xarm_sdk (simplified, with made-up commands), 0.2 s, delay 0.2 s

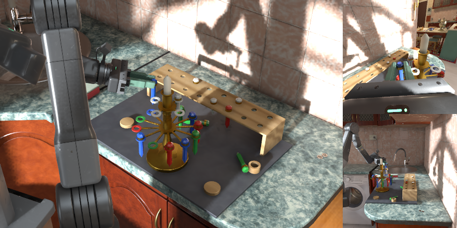R 514 44 243, 40 -89 -22, -91 -41 -1, 20. Base. Camera -538 -454 996, 74 30 -60, 38 -92 0
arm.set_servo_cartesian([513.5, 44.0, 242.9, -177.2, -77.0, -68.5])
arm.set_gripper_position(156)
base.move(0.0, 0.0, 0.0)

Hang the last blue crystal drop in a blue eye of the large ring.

arm.set_servo_cartesian([509.0, 53.3, 230.9, -180.3, -79.6, -64.5])
arm.set_gripper_position(0)
